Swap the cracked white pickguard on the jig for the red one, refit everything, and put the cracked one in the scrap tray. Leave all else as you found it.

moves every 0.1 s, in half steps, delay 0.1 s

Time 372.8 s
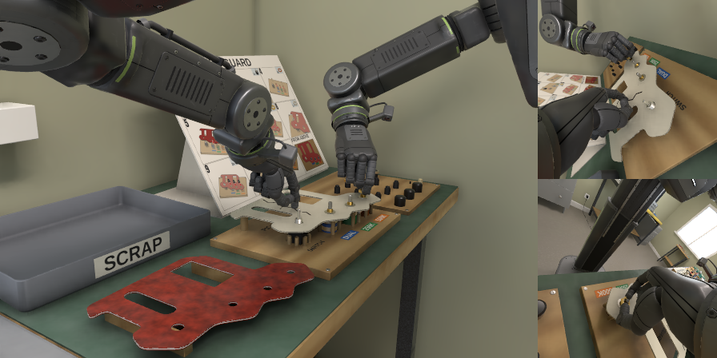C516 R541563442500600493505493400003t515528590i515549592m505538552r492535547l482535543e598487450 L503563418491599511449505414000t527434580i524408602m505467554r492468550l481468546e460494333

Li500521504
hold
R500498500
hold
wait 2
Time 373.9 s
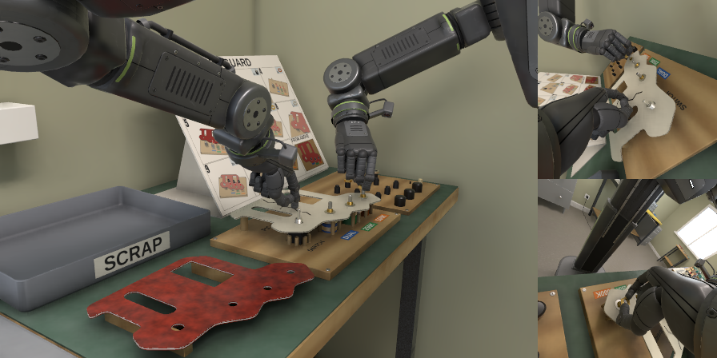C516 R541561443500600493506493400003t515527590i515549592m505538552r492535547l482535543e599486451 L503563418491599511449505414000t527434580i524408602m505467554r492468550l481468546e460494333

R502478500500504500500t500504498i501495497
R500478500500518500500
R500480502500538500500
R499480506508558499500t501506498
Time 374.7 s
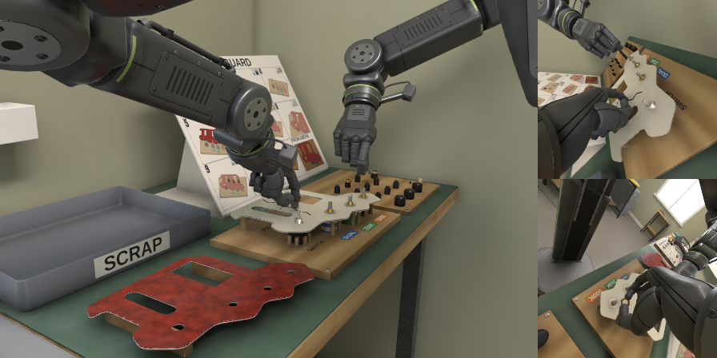C516 R541555446502600502463502407003t515527591i516547591m505538552r492536547l482535543e608479453 L503563418491599511449505414000t527434580i524408601m505467554r492468550l481468546e460494333

R486490561530602479500e504450500 L496520496i500521505
R483496567525602476500e494462497 L496508496
R483500571521602476500e482484498 L498492496
R484506573512602481500e484496498 L498478496
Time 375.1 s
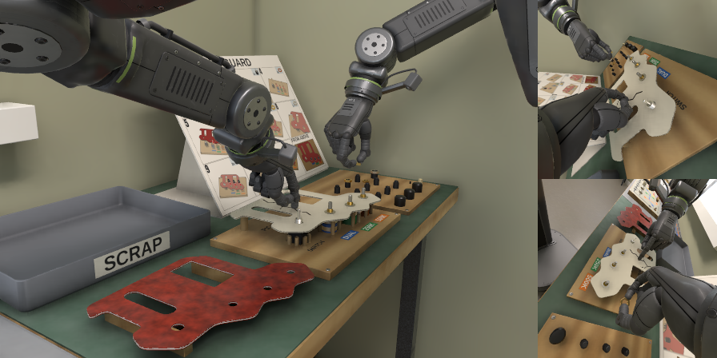C516 R539553455518598512423522440003t515527591i516547591m505538552r492536547l482535543e611470453 L503563418491599511449505414000t527434580i525408602m505467554r492468550l481468546e460494333

R487510571507602489500e490504499 L499466494
R489514569502604496500e490514501 L497460488494500503500i498516502
R491520567502604498500e492524501 L498454482494500501500i500498499e496478498
R493528566502604500500e486528499 L495448469494500499500i501487498e487466474
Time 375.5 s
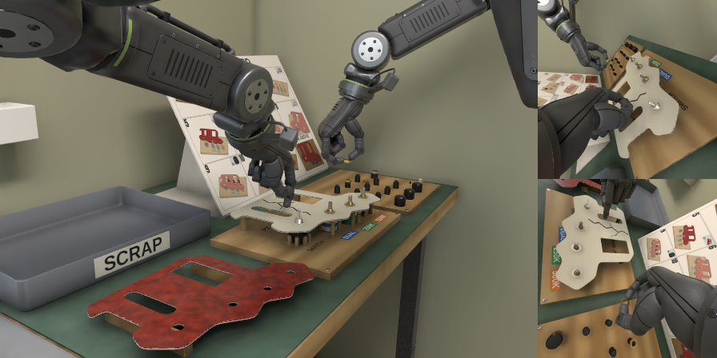C516 R537555466529596502405529489003t515527591i516547591m505538552r492536547l482535543e609470453 L502558417489599508449501414000t527435580i524427606m505467554r492468550l481468546e460491333

R494536562502602500500t501506496i500497499e482532500 L491444455494500497500i500487498
R495544552502600500500e472530497 L481438432494500495500i499489498
R496546540502594502500e474534497 L475438411492500495500i499493498
R500544522509584509500e498536498 L471448392492500495500i500494498
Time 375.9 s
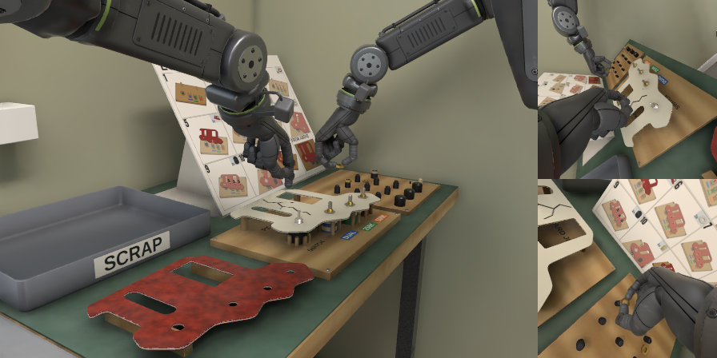C516 R535560475526596487413529540003t515527591i516547591m505538552r492536547l482535543e607474453 L500550410490599505449499414000t527434580i524412604m505467554r492468550l481468546e457486327

R505540511518572520500e522540500 L470462386490500495500
R508530501525550529500e538536502 L473480393491500493500
R506522499531528533500e546536501 L475492407491500493500
R504514496533512534500e550538499 L480504425493500493500
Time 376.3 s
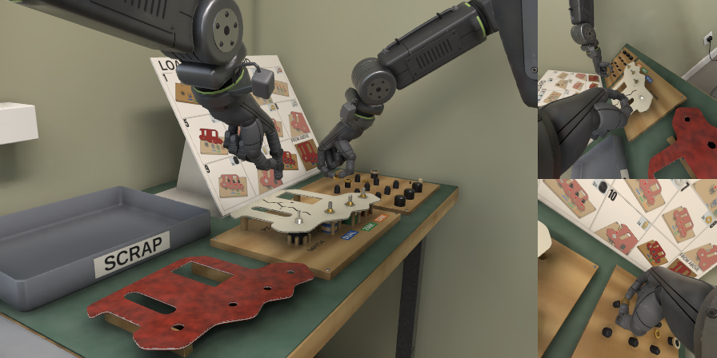C516 R535566477512598488431517570003t515527591i516547591m505538552r492536547l482535543e609479453 L496544393493600501449497414000t527434580i524408602m505467554r492468550l481468546e456481310

R503510494531504531500e549542497 L484508442492500495500
R503506494524500525500e534532498 L488512457492500495500
L491510467
R502500498 L494508477
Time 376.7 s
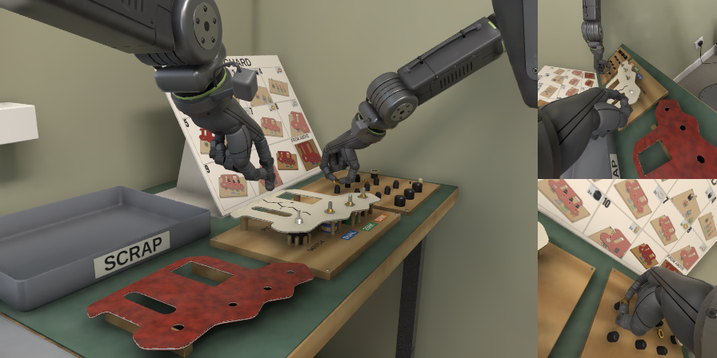C516 R535568477497600503432496573003t515527591i516547591m505538552r492536547l482535543e616485453 L493545384496600497449495414000t527434580i524408602m505467554r492468550l481468546e457480300

hold
hold
hold
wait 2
Ri500498500
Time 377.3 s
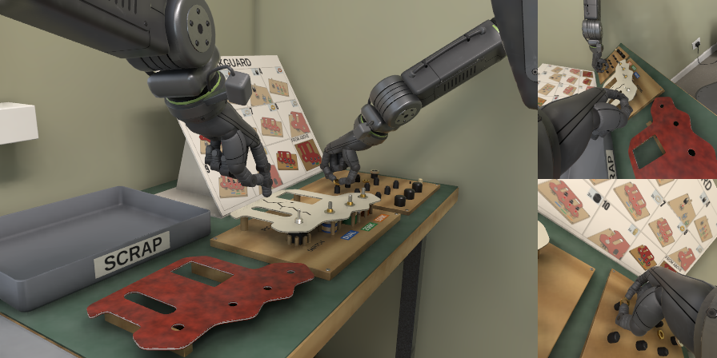C516 R535568477495600504432494573003t515527591i516547591m505538552r492536547l482535543e617485453 L492546382496600496449495414000t527434580i524408602m505467554r492468550l481468546e458480297

R502498498
hold
hold
R502500498487500491500
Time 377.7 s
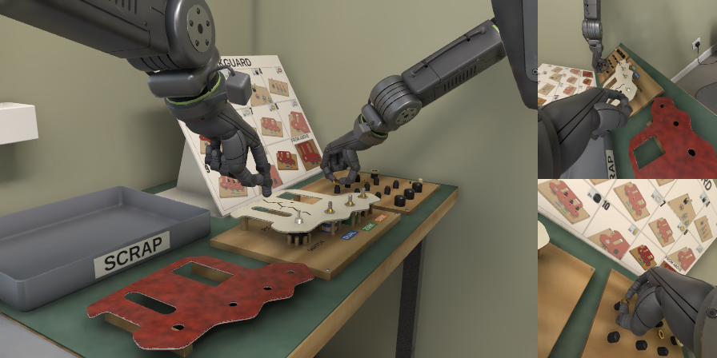C516 R535568477495600504432494573003t515527590i515548592m505538552r492536547l482535543e617485453 L492546382496600496449495414000t527434580i524408602m505467554r492468550l481468546e458480297

R502502500476500483500
R500502502464500476500e454474501
R500502504462500474500
R498504502470500481500i501496498
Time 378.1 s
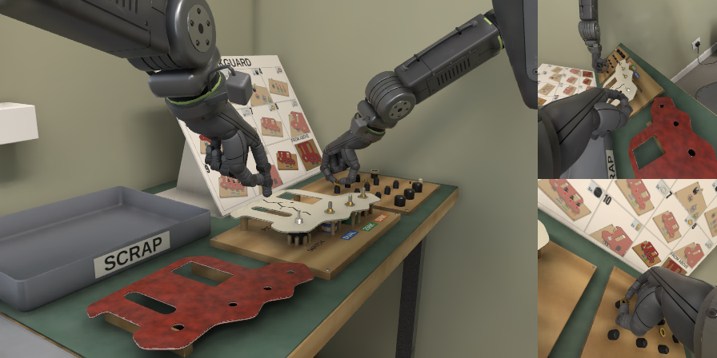C516 R536569477502600495432505573003t515527590i515548592m505538552r492536547l482535543e614483453 L492546382496600496449495414000t527434580i524408602m505467554r492468550l481468546e458480297

R498506498
R500506498
R502506496
R502504498
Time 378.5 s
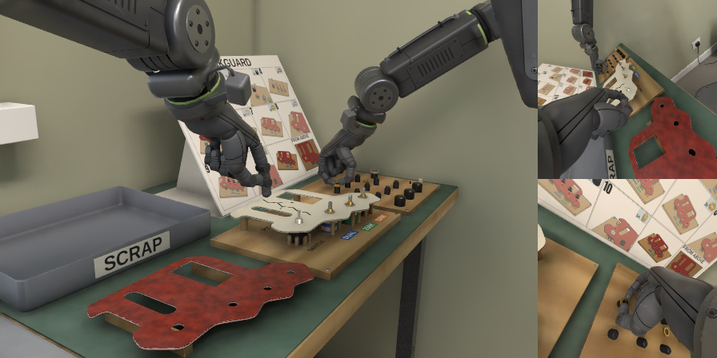C516 R535570477510598482433520571003t515527590i516548592m505538552r492536547l482535543e609482453 L492546382496600496449495414000t527434580i524408602m505467554r492468550l481468546e458480297

hold
hold
hold
Rt500505498i500497499
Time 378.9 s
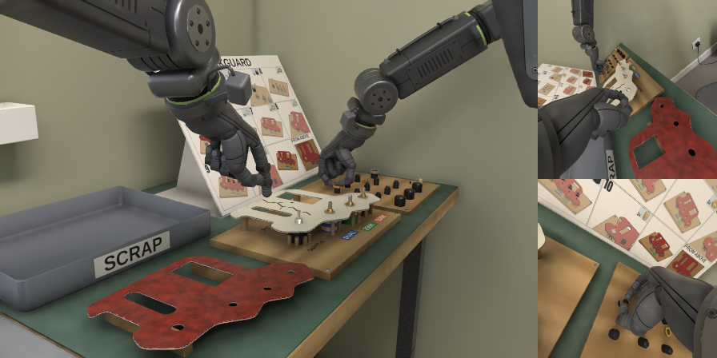C516 R536570477511598482433521571003t515527590i516548592m505538552r492536547l482535543e609482453 L492546382496600496449495414000t527434580i524408602m505467554r492468550l481468546e458480297

Rt500502500i500499500
Rt500499500i500501500
Rt500498500
Rt500498500i500502500
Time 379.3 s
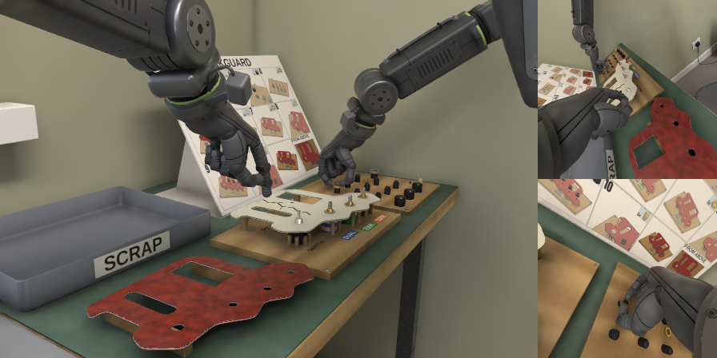C516 R535570477510598482433521571004t515527590i515548592m505538552r492536547l482535543e609482453 L492546382496600496449495414000t527434580i524408602m505467554r492468550l481468546e458480297

Rt500497500i500503500
Rt500495500i499507500m500499502r500500501l500500501
Rt500497500m500499505r500499503l500499503
Rm500500506r500498506
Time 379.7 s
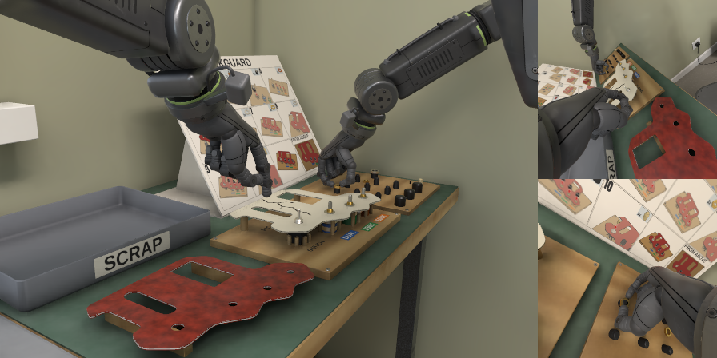C516 R536570477511598482433521571008t515524590i515551592m505538552r492536547l482535543e609482453 L492546382496600496449495414000t527434580i524408602m505467554r492468550l481468546e458480297

Rm500500505r500500504l501499504
Rm500500505r500500502l500500503
Rr500500502
hold
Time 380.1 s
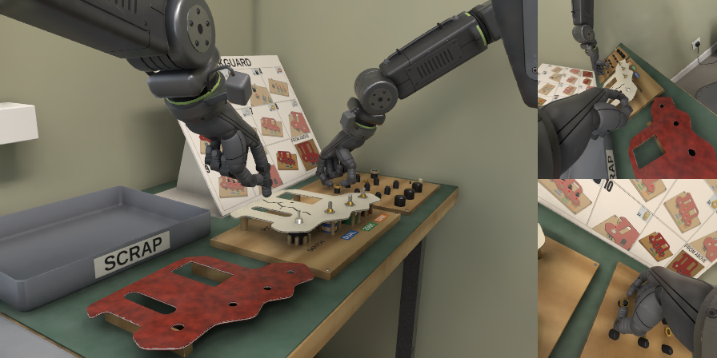C516 R536570477511598482433521571012t515522590i514556592m505537560r492535552l482534547e609482453 L492546382496600496449495414000t527434580i524408602m505467554r492468550l481468546e458480297

Rm500500501l500500501
Rr500500502
hold
Rr500499502l501499502
Re504508498
Rl500500501e514526497
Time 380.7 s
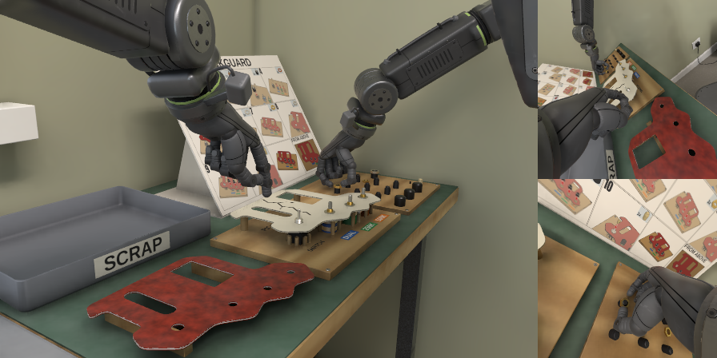C516 R536570477511598482433521571012t515522590i514556592m505537562r492534555l482533549e609482453 L492546382496600496449495414000t527434580i524408602m505467554r492468550l481468546e458480297

Re521544496
Re527558493
Rl501500500e527566489
Re526566487
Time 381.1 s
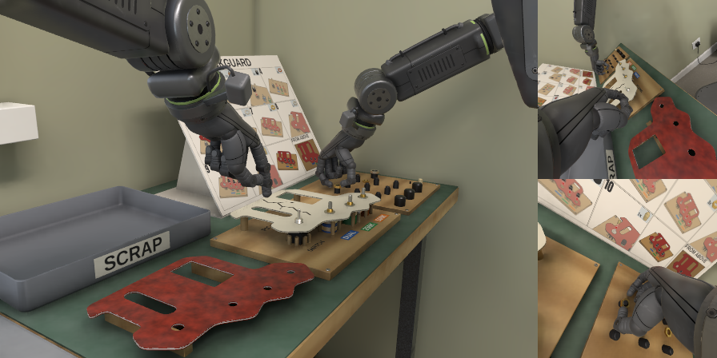C516 R535570477511598482433521571012t515522590i514556592m505537562r492533556l482533550e612487453 L492546382496600496449495414000t527434580i524408602m505467554r492468550l481468546e458480297

Re522570482
Re518566482
hold
hold
